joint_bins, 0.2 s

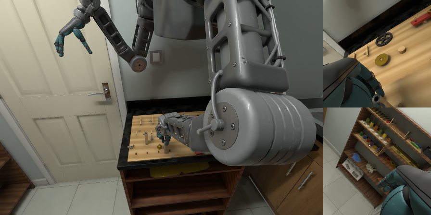R joints 10 11 -9 144 7 -115 16, 412 -206 1342, 0 0 -100, 100 0 0, 96, tips 15 -12 123, 21 106 124, 4 106 125, -13 107 122. L joints 23 48 -105 111 18 -24 -5, 96 78 942, 0 0 -100, 9 100 0, 9, tips 16 -36 124, 24 -61 125, 7 -60 125, -10 -40 63. Torso joints 684. Base. Camera 295 580 1465, -29 -81 -51, -94 35 -2

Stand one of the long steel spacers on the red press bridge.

128 128 128 128 128 128 128 255 128 128 128 128 128 128 128 128 128 128 128 128 128 128 128 129 128 128 128 1 128 128 128 128 129 127 128 129 128 128 128 127 128 128 128 128
